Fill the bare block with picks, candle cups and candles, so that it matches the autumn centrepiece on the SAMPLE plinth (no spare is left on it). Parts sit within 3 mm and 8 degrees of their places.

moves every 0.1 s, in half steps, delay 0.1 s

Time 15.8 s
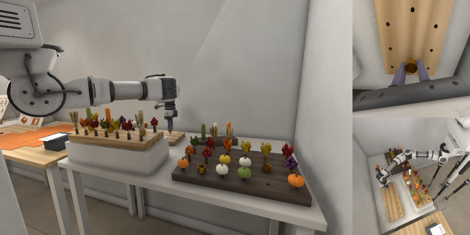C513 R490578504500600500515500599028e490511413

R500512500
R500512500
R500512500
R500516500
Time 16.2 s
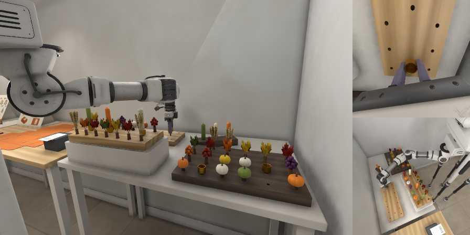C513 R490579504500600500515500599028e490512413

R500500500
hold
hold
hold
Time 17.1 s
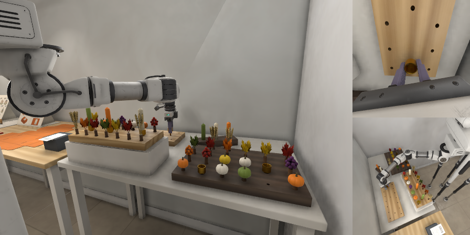C513 R490578504500600500515500599028e490511413

R500488500
R500494500
hold
R500498500
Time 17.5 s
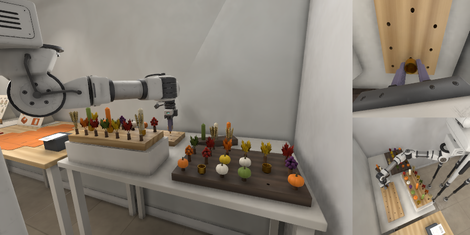C513 R490576504500600500515500599028e490510413

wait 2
R501502499
R501506499
R503510497
R503512497
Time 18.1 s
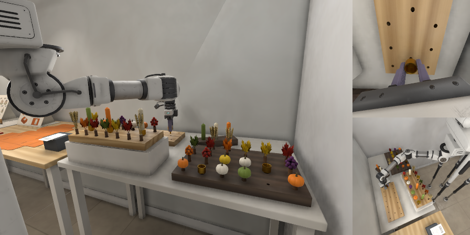C513 R490577503500600500515500599028e490510413

R503512497
R501512499
R500512500
R500512500
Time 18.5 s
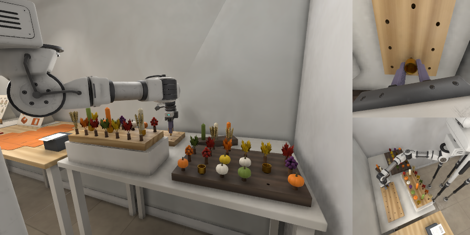C513 R491579503500600500515500599028e490511413

R499512501
R500512500
R500512500
R500512500
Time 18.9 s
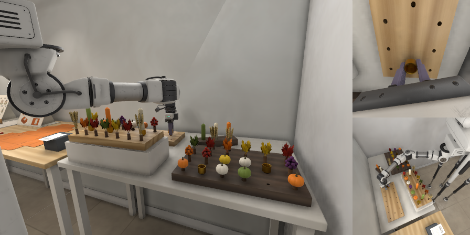C513 R491582503500600500515500599028e490513413

R500512500
R500512500
R500510500
R500512500
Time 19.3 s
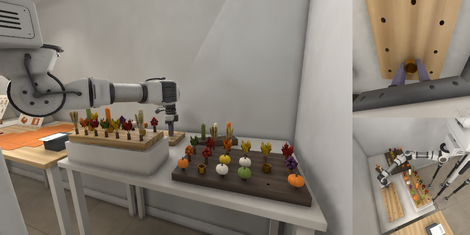C513 R491584503500600500515500599028e490514413

R500510500
R500500500
hold
hold
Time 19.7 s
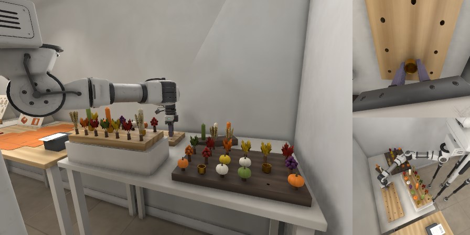C513 R491584503500600500515500599028e490514413

hold
hold
hold
R500500500500500500518
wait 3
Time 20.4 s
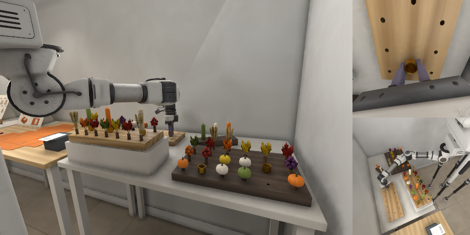C513 R491584503500600500515500599035e490514413

hold
R500492500
R500478500
R504454493
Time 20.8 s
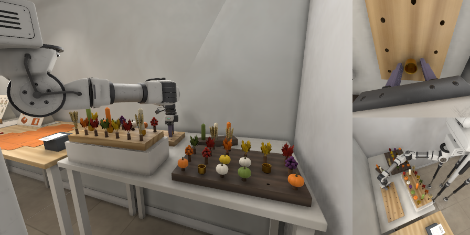C513 R491584503500600500515500599046e490514413

R507434482
R514428457
R520432430
R527444409
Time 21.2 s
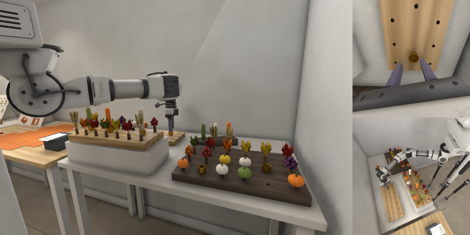C513 R492573499500600500515500599046e493508409

R530456398
R530470392
R530478389
R531482388
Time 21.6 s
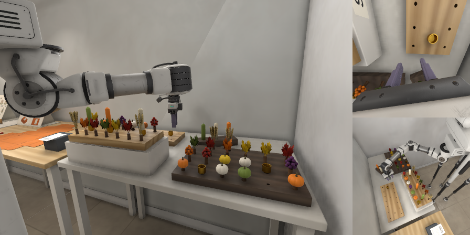C513 R498564479500600500515500599046e503502389

R533484389
R533488389
R531488388500500500500
R531488388
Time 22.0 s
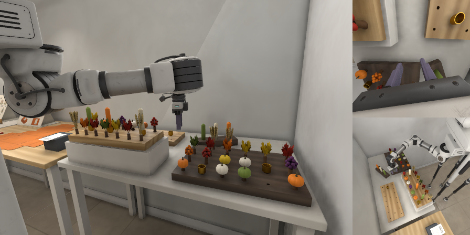C513 R503561460500600500515500599046e507499367

R533488389
R533488389e486500388
R533488389
R531488388
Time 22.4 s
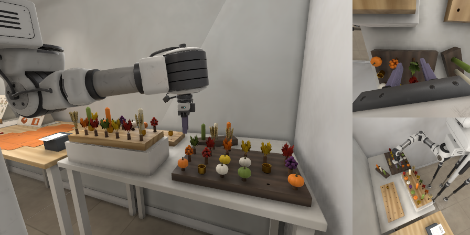C513 R510558434501600500515500599046e506497344

R531490388500500500500
R531494388
R533500389
R529512402
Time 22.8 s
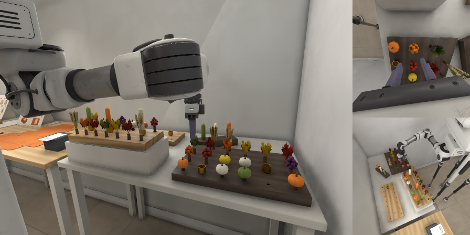C513 R517556412501600500515499599046e500497322

R522526423
R514534452
R507534479
R501526496
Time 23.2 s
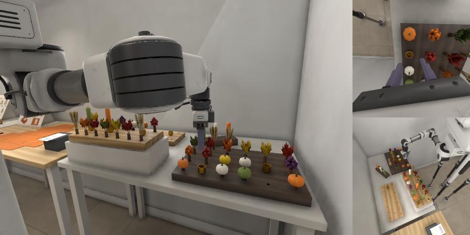C513 R521561395500600500515500599046e493499309

R500516503
R499508501
hold
hold
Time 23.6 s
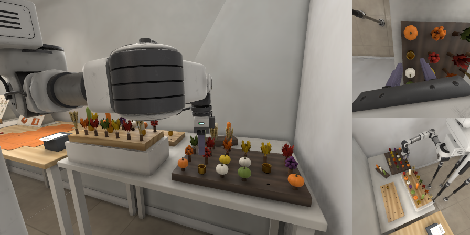C513 R522564395500600500515500599046e493501309

R500502500
R499514499
R499530499
R499548499
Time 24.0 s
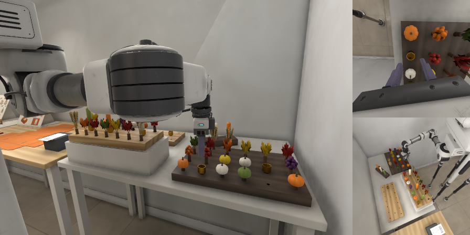C513 R521566395500600500515500599046e493502309

R499560499
R497562500
R499554501e501534504
R499540501
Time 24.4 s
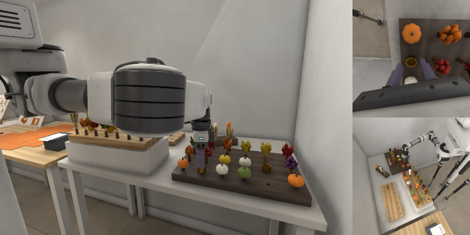C513 R521578394500600500515500599046e493507309

R500528500
hold
R500504500
hold
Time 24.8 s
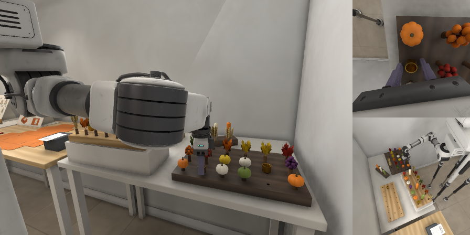C513 R521583394500600500515500599046e493511310

hold
R501500499500500500476
hold
R500500500
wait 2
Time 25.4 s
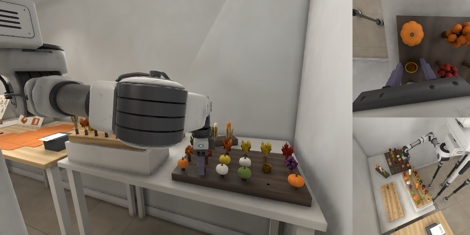C513 R521583394500600500515500599046e493511309

hold
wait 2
R500496500
R500492500
R500486500
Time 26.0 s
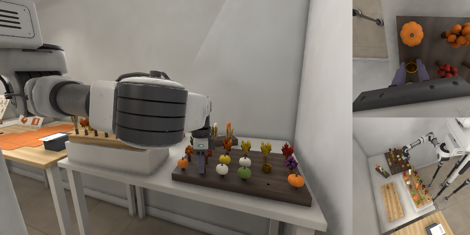C513 R521583394500600500515500599028e493511310

R501482499
R501478499
R500474500
R500466500
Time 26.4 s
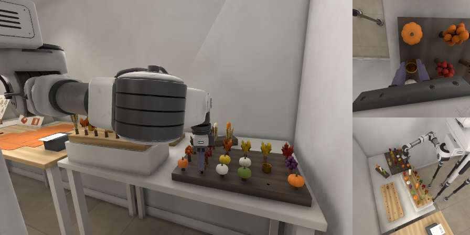C513 R521579394500600500515500599028e493509309

R500454500
R497440506
R493426518
R481422540
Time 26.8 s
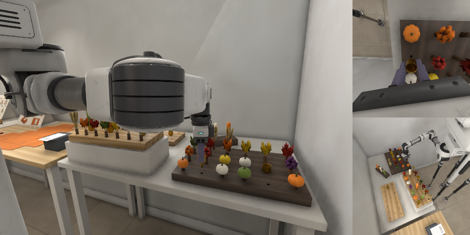C513 R521570395500600500515500599028e493504309

R468428564
R458446585
R453466599
R449482604
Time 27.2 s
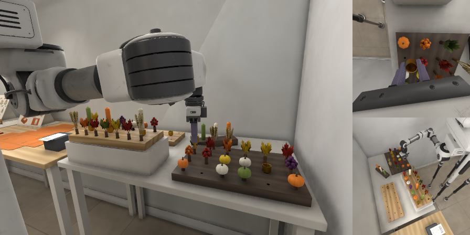C513 R515556406501600500515500599028e497496318

R447492605
R449500607
R449504607e527510604
R447506605e519510606
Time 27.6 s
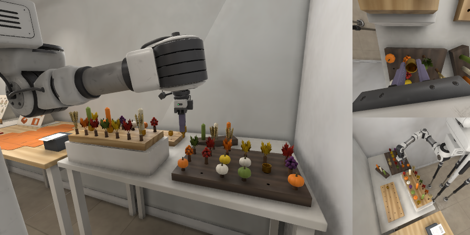C513 R505554428501600500515500599028e505494337

R446506604
R443506601500500500500
R440504601
R439506600
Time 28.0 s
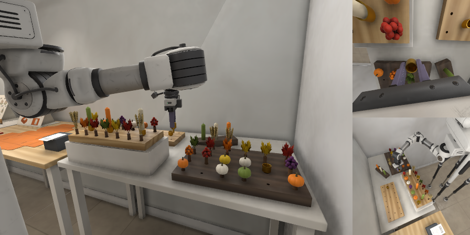C513 R494555449500600500515500599028e507495359

R436506600
R433506597
R432506595
R429506593500500500500
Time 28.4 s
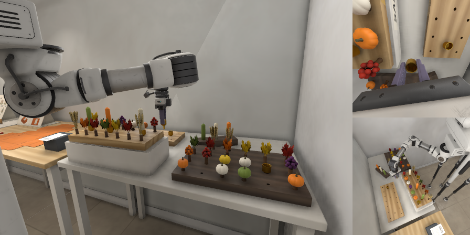C513 R481556469500600500515500599028e505496382

R427506591
R425506588
R423506587
R420506587
